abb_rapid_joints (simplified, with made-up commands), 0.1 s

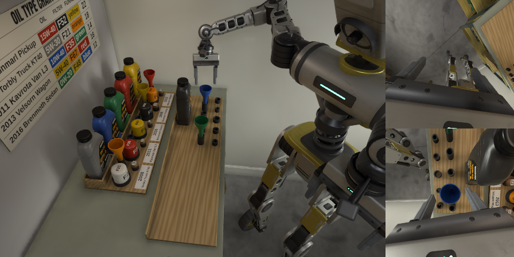R joints 83 130 -100 107 -69 74 -92, 153 -527 179, 16 31 -94, 89 -45 0, 72. L joints 107 59 -82 124 -69 103 -112, 333 216 354, 0 0 -100, 0 -100 0, 110. Torso joints 482. Base. Camera 690 278 812, -36 -62 -69, -86 50 0
T_ROB_R: MoveAbsJ [83.1,130.1,-99.8,107.0,-69.1,74.0,-92.4], v10, fine, tool0;
T_ROB_R: g_MoveTo 72.4;
T_ROB_L: MoveAbsJ [107.5,59.1,-82.2,124.0,-69.4,103.4,-112.0], v10, fine, tool0;
T_ROB_L: g_MoveTo 110.0;
Set_torso [481.7];
Set_base [0.0,0.0,0.0];

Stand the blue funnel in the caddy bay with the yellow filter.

T_ROB_R: MoveAbsJ [83.1,130.0,-100.7,107.0,-69.3,73.2,-92.5], v40, fine, tool0;
